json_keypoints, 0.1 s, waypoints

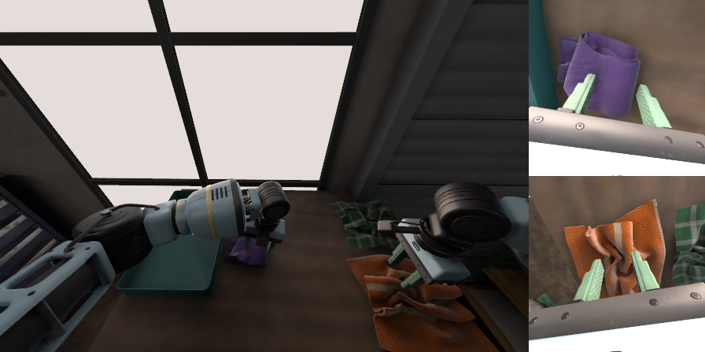R 372 -312 132, 0 1 -100, 100 -2 0, 41. L 486 19 42, 2 18 -98, -11 -98 -18, 60. Base. Head 0 38. Camera 189 0 551, 79 0 -61, 0 -100 0
{"right": {"points": [371.5, -312.8, 252.0, 341.1, -311.1, 132.0, 402.2, -312.5, 132.0]}, "left": {"points": [483.9, -2.1, 160.2, 481.4, -19.8, 34.9, 490.0, 58.8, 49.4]}, "base": [0.0, 0.0, 0.000], "head": [0.002, 0.662]}

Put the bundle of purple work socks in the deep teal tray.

{"right": {"points": [372.2, -312.8, 252.2, 341.4, -310.7, 132.2, 402.5, -312.5, 132.1]}, "left": {"points": [485.4, -1.2, 136.9, 482.1, -20.9, 11.9, 490.0, 58.0, 25.1]}, "base": [0.0, 0.4, 0.000], "head": [0.015, 0.663]}
